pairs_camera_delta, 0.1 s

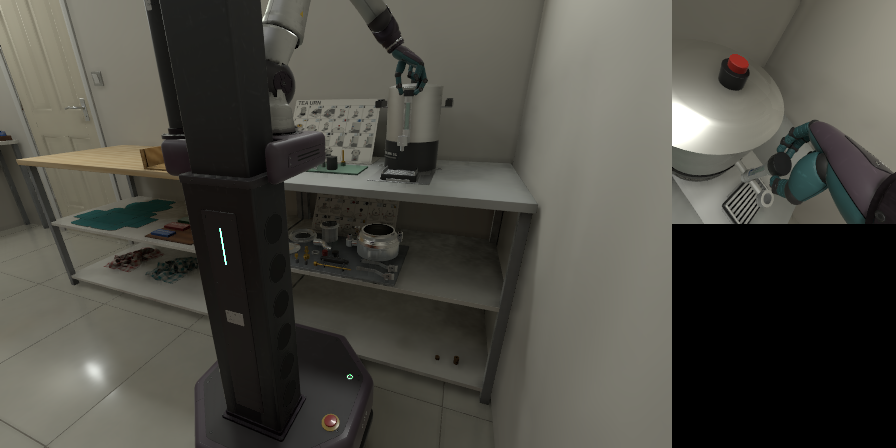R 246 -450 1055, 0 93 37, 100 1 -2, 33, tips 15 22 124, 24 70 125, 5 69 125, -10 42 57, -22 41 52. Base. Camera 1044, -2 -93 -37

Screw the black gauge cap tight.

position x=+0 y=-2 z=-1 rotation rx=+0.0 ry=-16.1 rz=-7.4 grip=-18 thumb thumb_x=+1 thumb_y=+7 thumb_z=+0 index index_x=-1 index_y=-2 index_z=+0 middle middle_x=+1 middle_y=-3 middle_z=+0 ring ring_x=+0 ring_y=-2 ring_z=+8 little little_x=+1 little_y=-2 little_z=+7 | base forward=+0 left=+0 turn_left=+0.0
